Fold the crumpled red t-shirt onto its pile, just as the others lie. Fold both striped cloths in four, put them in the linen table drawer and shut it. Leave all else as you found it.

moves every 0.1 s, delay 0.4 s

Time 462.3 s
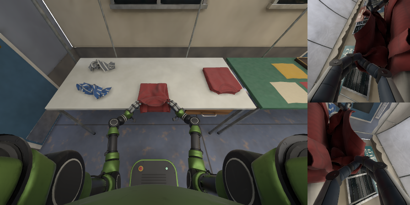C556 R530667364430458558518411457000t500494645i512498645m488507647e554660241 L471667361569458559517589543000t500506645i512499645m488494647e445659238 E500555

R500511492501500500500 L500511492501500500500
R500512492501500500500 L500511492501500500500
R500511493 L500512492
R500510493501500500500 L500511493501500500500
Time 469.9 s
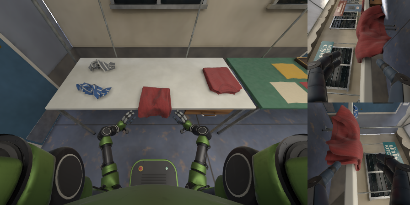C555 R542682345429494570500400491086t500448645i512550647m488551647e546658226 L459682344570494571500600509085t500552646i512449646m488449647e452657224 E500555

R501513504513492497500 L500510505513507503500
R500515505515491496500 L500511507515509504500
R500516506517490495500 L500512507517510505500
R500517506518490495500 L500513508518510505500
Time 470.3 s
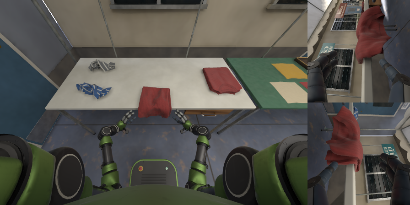C555 R542684345427492568499401487103t500440645i512559647m488559647e547658227 L459683345572492569499599513103t500560646i512441647m488440647e452657225 E500555

R500517506518490495500 L500513508518510505500
R500517506518490495500 L500513508518510505500
R500517506518490495500 L500513508518510505500
R500517507518490495500 L501513507518510505500
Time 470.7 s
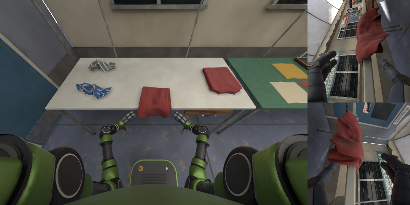C555 R542688347420484558497405470105t500439645i512560647m488560647e549659232 L459687347579484559497595529105t500561646i512440646m488440647e450659231 E500555

R500517507518490495500 L501512507518510505500
R500516506517490495500 L501512508517510505500
R500515506516490495500 L500511507516510505500
R500513505514491496500 L500510506514509505500
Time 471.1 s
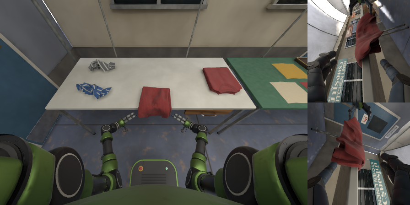C556 R542694348413478545497413452105t500439645i512560647m488560647e553660241 L460691349586478546497588548105t500561646i512440646m488440647e446659239 E500555

R500510504511493497500 L500507505511507504500
R500507502508496498500 L500505503508504503500
R500504501505498498500
L500501500503501501500
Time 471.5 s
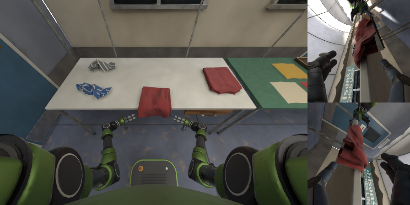C556 R542699350408476531499423436105t500439645i512560647m488560647e558659251 L460695351592475532499577564105t500561646i512440646m488440647e441659249 E500555

hold
hold
hold
hold
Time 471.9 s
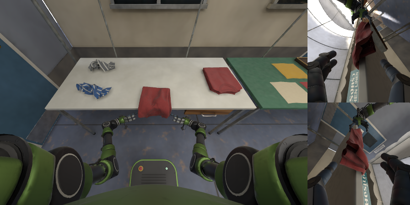C556 R542701351406475524500429430105t500439645i512560647m488560647e562658258 L460696352594476525499571570105t500561646i512440646m488440647e439659255 E500555

R500498501 L500498500
R499496503 L501497502
R499493506 L502495504
R498491509 L502493507
R497489511 L502491508
R496489511 L503491508
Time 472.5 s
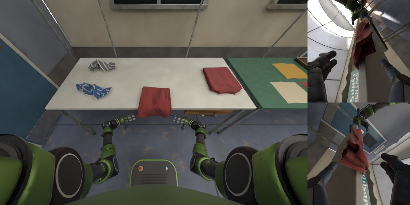C556 R542701351406476524500429429105t500439645i512560647m488560647e562658258 L460697352594476525499571571105t500561646i512440646m488440647e439659255 E500555

R494491509 L506492507
R491493507 L510494505
R487496504 L515496503
R483497501 L518498501
